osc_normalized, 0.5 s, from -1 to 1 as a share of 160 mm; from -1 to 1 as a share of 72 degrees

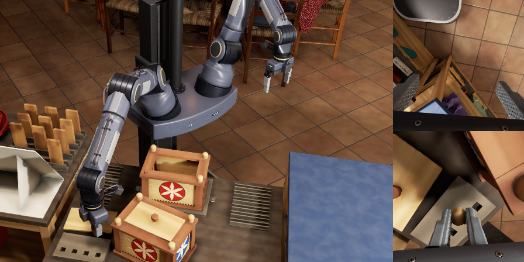R 407 -657 95, 0 0 -100, 100 -7 0, 20. L 332 239 282, 0 0 -100, 0 100 0, 110. Base. Camera 1396 -1118 1350, -59 52 -62, 63 77 4

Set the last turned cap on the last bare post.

[-0.200, 0.632, 0.393, 0.000, 0.000, 0.000, 1.00, 0.000, 0.000, 0.000, 0.000, 0.000, 0.000, -1.00, 0.000, 0.000, 0.000]
